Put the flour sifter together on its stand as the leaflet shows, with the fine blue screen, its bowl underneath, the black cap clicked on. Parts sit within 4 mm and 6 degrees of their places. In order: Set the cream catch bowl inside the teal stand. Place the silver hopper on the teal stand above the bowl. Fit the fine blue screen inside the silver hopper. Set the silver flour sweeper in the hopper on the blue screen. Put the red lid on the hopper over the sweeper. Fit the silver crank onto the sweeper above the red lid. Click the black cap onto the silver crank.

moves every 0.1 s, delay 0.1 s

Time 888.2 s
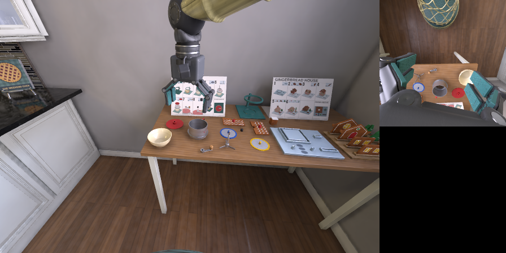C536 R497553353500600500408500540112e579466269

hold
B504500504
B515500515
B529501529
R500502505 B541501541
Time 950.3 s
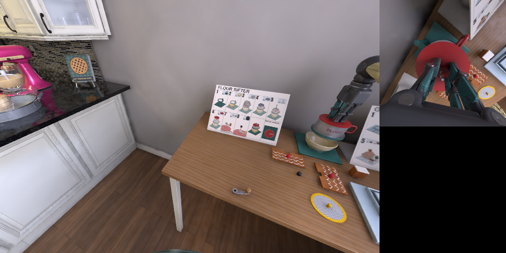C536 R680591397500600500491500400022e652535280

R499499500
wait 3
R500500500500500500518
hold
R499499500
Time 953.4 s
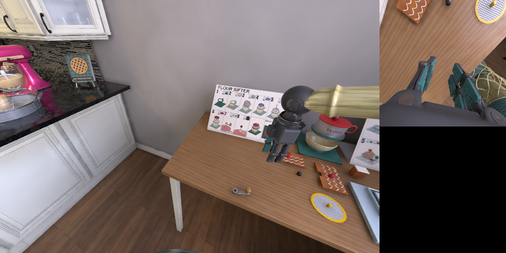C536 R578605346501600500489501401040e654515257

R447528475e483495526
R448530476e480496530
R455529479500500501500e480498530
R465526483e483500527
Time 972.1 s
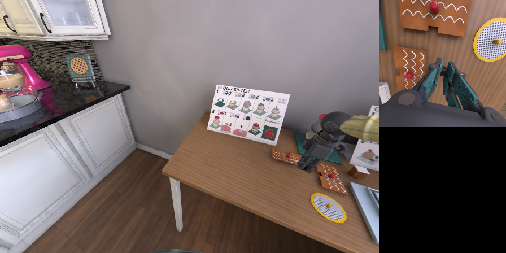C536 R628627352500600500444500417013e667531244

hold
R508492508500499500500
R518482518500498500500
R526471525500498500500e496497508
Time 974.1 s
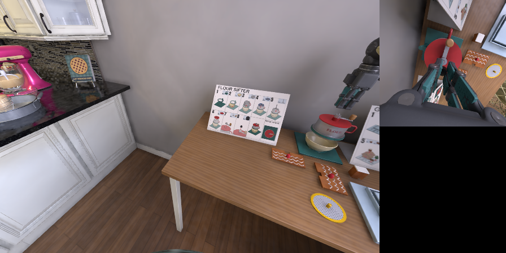C536 R679574398500600499458499409013e646527282

hold
hold
hold
R500500500
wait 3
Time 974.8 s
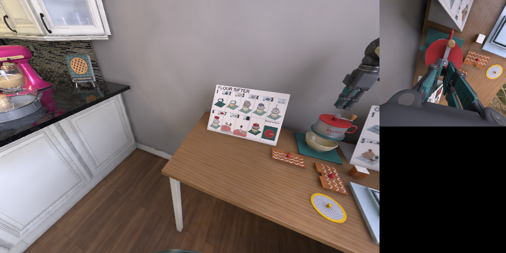C536 R679575399500600499458499409013e646528283

R501505498
R503511496501500500500
R503514497
R502511498
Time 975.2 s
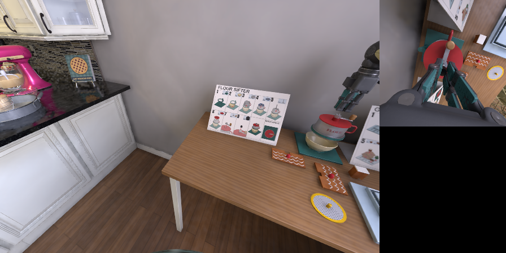C536 R680578397500600500458500409013e648528282

R500506500
hold
hold
hold
hold
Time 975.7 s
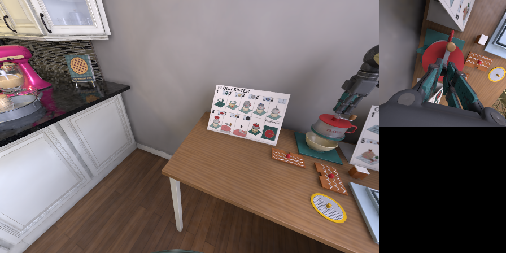C536 R680580397500600500458500409013e649529281

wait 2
R499500499
R498501499500501500500
R499502500
R499502501
R499503500
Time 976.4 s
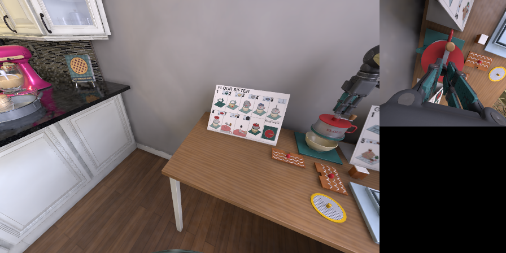C536 R680581397500600500457500410013e649529281

R499502500
R500502500
R499503500
R499503500
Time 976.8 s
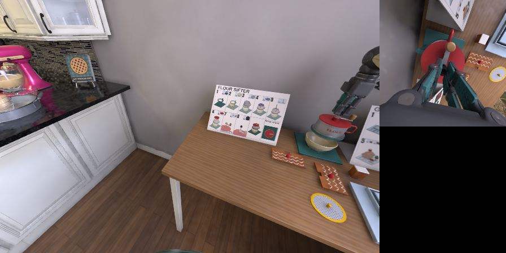C536 R680582397500600500457500410013e649530281

R500502500
R499503500
R499504500
R500505500
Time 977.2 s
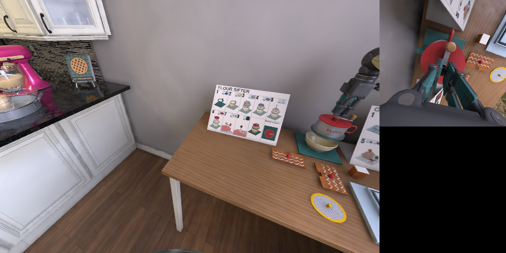C536 R680583397500600500457500410013e649530281

hold
R500506500
R500507500
R499508500
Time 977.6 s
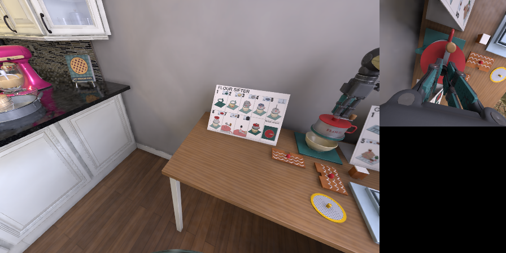C536 R680584397500600501457500410013e650530281

R500500501
hold
hold
hold
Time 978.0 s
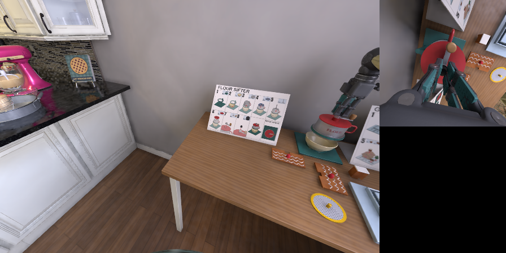C536 R680583397500600500457500410013e649530281

hold
hold
R499499499
R499497499
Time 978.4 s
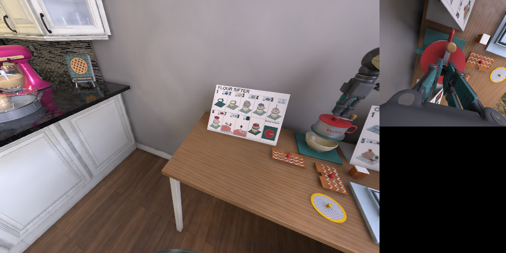C536 R680583397500600500457500410013e649530281

R499496500
hold
hold
hold
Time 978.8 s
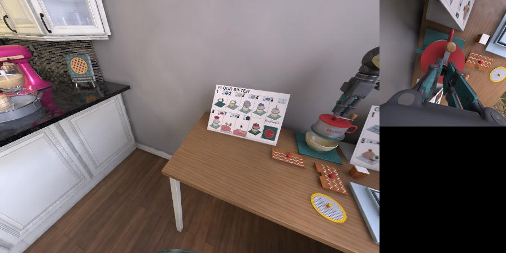C536 R680583397500600500457500410013e649529281

R500501500
R500503500500499500500
hold
hold
R499500500499500499525
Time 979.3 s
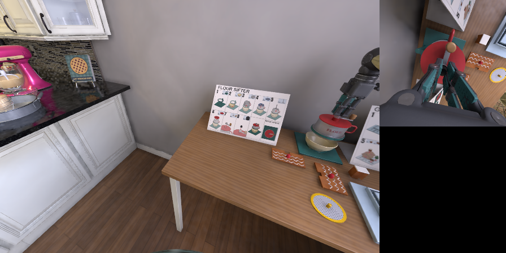C536 R680583397500600500458500409013e649530281

hold
R499500500500500500500
hold
R500498499
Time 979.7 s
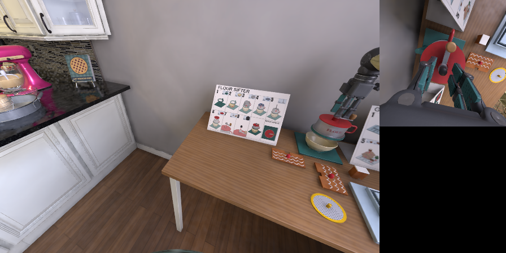C536 R680584397500600500458500409038e649530281

R499490500
R499480500
R498467499
R496459496
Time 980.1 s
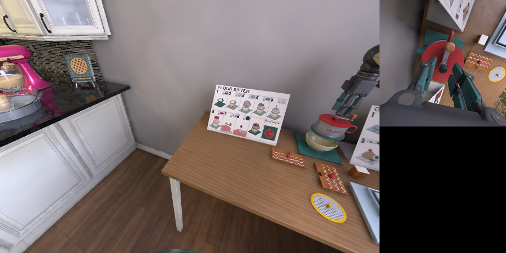C536 R680579397500600500458500409038e648528281

R491454488e497481490
R486454481e501479480
R484462477e504479476
R484474477
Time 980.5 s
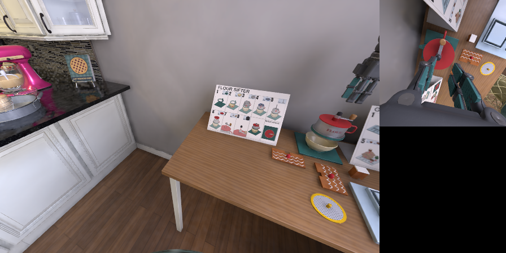C536 R677560393500600500458500409038e646520277

R487487481
R490496486
R493501492
R496502496
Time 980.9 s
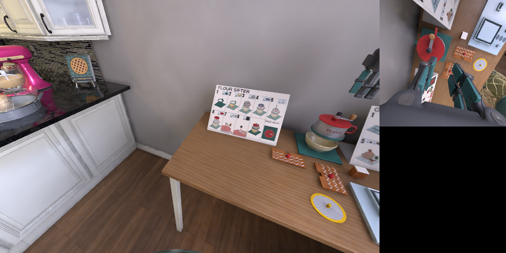C536 R671553384501600500458501409038e649514267

R498501498
hold
hold
hold
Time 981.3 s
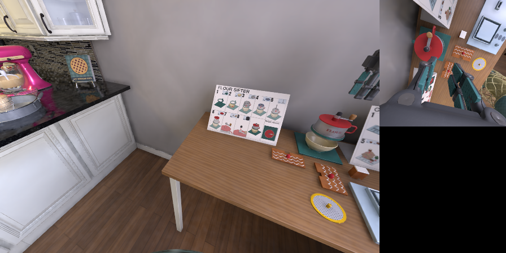C536 R670554383500600500458500409038e649514265

R499499500
hold
hold
hold
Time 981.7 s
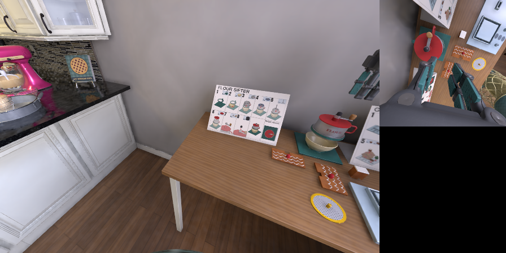C536 R670554383500600500458500409038e649514265

hold
hold
hold
hold
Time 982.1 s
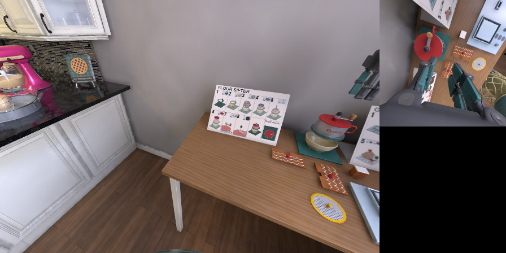C536 R670554383500600500458500409038e649514265

done
